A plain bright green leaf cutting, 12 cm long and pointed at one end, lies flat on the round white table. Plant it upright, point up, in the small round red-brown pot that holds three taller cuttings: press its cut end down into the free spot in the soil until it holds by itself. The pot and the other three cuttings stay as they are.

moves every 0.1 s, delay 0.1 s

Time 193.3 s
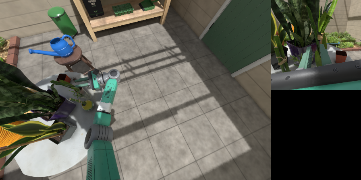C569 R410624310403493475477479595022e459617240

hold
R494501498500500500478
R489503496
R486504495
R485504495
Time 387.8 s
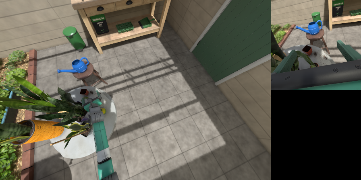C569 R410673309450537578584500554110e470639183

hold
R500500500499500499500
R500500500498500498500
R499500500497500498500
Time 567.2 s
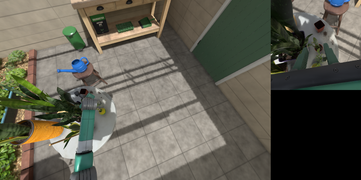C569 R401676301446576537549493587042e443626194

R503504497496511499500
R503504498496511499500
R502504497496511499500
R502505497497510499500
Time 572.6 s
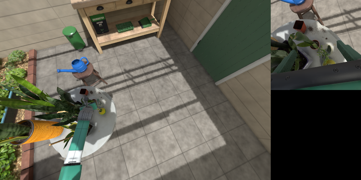C569 R404694300471575559593508536110e434618185

R499506504e501501506
R499503503e501501504
R499502501e500501502
Re500500501
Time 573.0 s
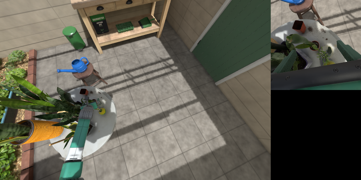C569 R404696301471575559593508536110e434618188

hold
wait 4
R500499502
R500497503
R500497504
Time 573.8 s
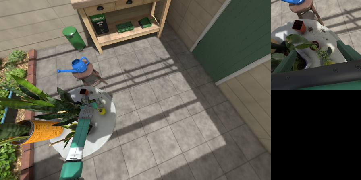C569 R404696302471575559593508536110e434618188

R500498503
R499500503
hold
R499501501
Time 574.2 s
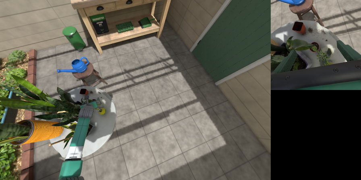C569 R404695303471575559593508536110e434618190

R500501501
R500500502
R499500503501500500500
R499500503
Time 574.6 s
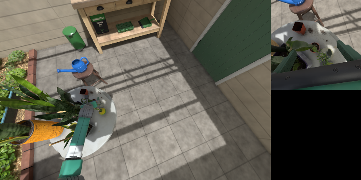C569 R403695304471575559593508536110e434618190

R499499504501500501500
R499498504
R499499504501500500500
R499499503501500500500
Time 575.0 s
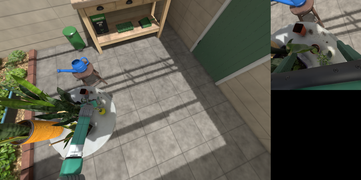C569 R403695305470574560593508536110e434618191

R500500503
R500500502
hold
hold
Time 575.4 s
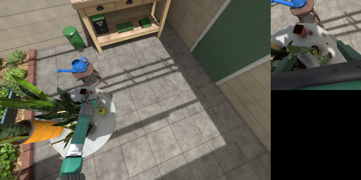C569 R403695307470574560593508536110e434618192

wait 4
R500500501501500500500
R500500503
R499500504501500501500
R499500504
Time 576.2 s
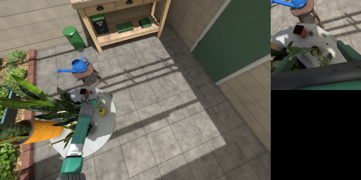C569 R403695307470573561593508536110e434618193

R500500503501500500500
R500499503
R500500502501500500500
hold
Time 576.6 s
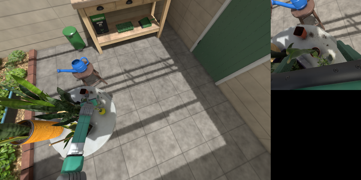C569 R402694308469572562593508536110e435618194

hold
R500500500
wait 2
R500500502
R499500503501500500500
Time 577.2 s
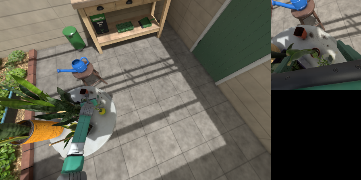C569 R402694309469572562593508536110e435619194

R499500503
R500500502
Re502502501
hold
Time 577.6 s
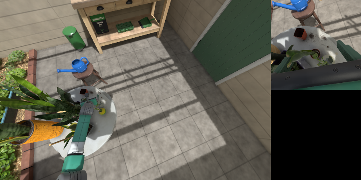C569 R402694310469571563593508536110e435619194

hold
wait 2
R500500501
R500500503501500500500
R499500503
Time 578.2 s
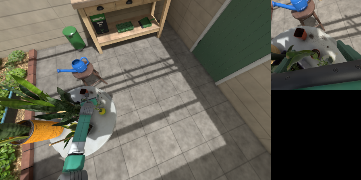C569 R402694310469571563593508536110e435619194

R500500502
hold
hold
hold
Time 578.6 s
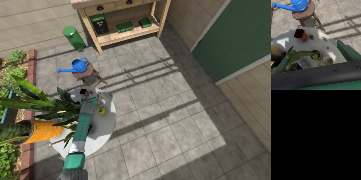C569 R402694311469571563593508537110e436619195

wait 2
R500501501501502502500
R500502501501504504500
Re498498500
R500501500500501501500
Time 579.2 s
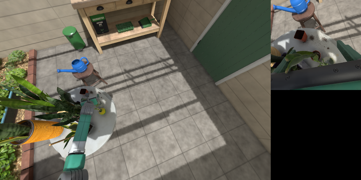C569 R402694311468569565593511534110e436619195

hold
hold
hold
R499501500500501501500
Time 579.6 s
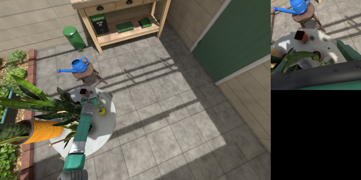C569 R402694311468569565594512533110e436619195

R499502501500502503500
hold
R501501500501501501500
hold
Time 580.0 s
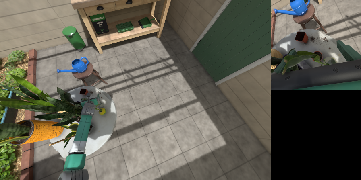C569 R402695311467568566594515532110e436619195

hold
hold
hold
R499500501500501501500
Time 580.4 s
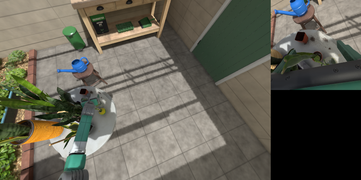C569 R402695311467567567594515531110e436620195

R499501501500502502500
hold
hold
hold
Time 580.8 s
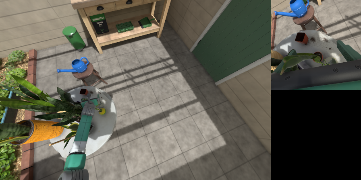C569 R402695311467567567594516530110e436619195

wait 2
R501498498
R501496497501500500500
R500493497503498499500
R500492499504497498500
R499491502506495497500
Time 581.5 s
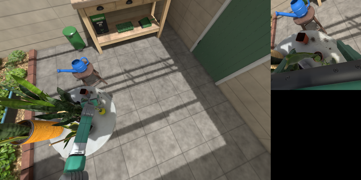C569 R402694311467566568594516530110e436620193

R496491504508494497500
R497492504509494496500
R496492503509494496500
R495494502510495497500
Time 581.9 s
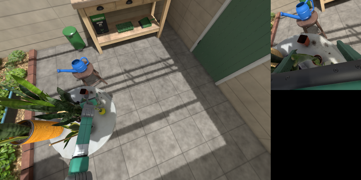C569 R401690312465560572592507539110e440624191

R494496501510496498500
R493497499511497499500
R493497499511497500500
R495498498509497499500
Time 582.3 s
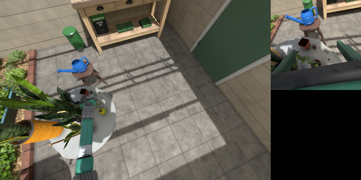C569 R398688312462551578589497545110e446628190

R496499499507497499500
R496499500506498500500
R498499500504499500500
hold
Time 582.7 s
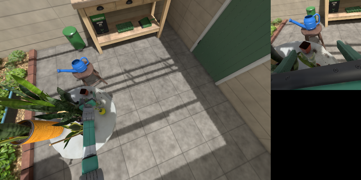C569 R396687312460542581587491548110e452632190

hold
hold
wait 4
R500501502
R499502504
